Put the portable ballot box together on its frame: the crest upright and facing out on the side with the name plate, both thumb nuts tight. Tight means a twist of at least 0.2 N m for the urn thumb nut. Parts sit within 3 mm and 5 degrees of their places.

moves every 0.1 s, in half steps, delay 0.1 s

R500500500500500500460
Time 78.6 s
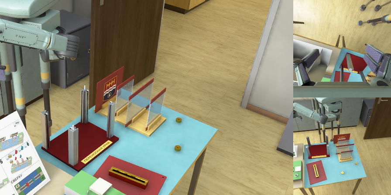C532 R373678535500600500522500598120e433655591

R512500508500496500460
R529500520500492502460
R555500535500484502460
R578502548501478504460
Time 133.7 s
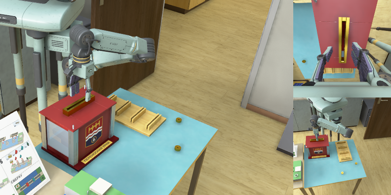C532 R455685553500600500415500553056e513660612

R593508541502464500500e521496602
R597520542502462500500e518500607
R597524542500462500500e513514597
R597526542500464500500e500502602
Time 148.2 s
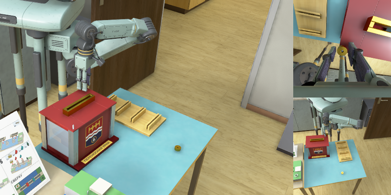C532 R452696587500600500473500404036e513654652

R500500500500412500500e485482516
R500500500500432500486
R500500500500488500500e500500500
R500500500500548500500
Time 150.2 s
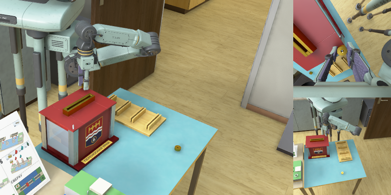C532 R452696587500600500471500596026e520666639

R500500498500608500500e499494506
R500500498500606500500e502500502
R500500498500610500500e503504497
R500500500500610500500e502504498
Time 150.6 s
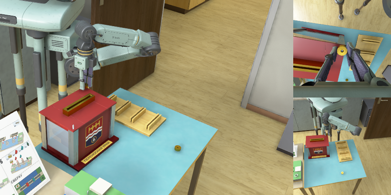C532 R452696587500600500540500591026e520666638

R500500500500606500500e499498504
R500500500500606500500e498498502
R500500500500606500500e502502498
R500500500500608500500e503506493
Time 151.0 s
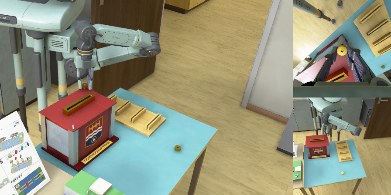C532 R452696587500600500595500532026e520666638

R500500500500608500500e503506493
R500500500500608500500e509528467
R500500500500594500500
R500500500500578500500e509550441
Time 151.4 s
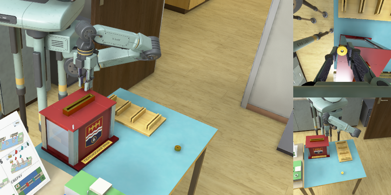C532 R452696587500600500584500445026e521669635

R500500500500546500500
hold
hold
R500500500500468500510
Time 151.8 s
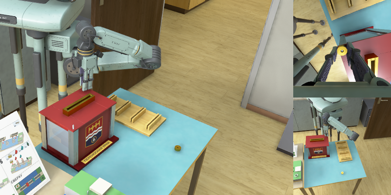C532 R452696587500600500565500424026e522676626

R500500500500434500509
R498500500500412500500e483436573
R498500500500398500500
R500500500500394500500e465426583
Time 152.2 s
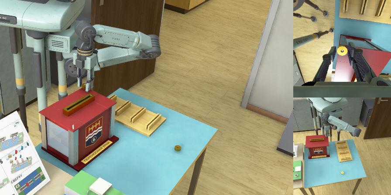C532 R452696587500600500595500468035e520668636

R502500498498396502500
R500498500498394500500e477462544
R500498500500394500500e492488512
R500500500500396502500e499498504
